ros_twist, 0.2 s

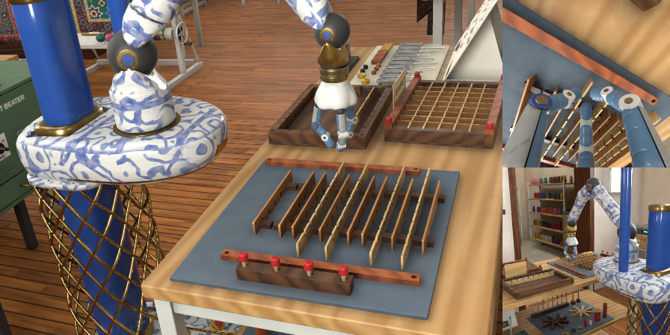R 495 81 91, -1 0 -100, 100 1 -1, 15, tips 0 -16 146, 14 8 146, -13 8 147. Base. Camera 871 -1140 671, -39 81 -44, 92 38 -12

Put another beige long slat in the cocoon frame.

twist: {linear: {x: 0.023, y: -0.237, z: -0.001}, angular: {x: -0.02, y: -0.02, z: 0.00}}
gripper: {position: 0.016}
thumb: {thumb_x: 0.000, thumb_y: 0.000, thumb_z: 0.000}
index: {index_x: 0.000, index_y: 0.000, index_z: 0.000}
middle: {middle_x: 0.000, middle_y: 0.000, middle_z: 0.000}
cmd_vel: {linear: {x: 0.000, y: 0.000}, angular: {z: 0.00}}
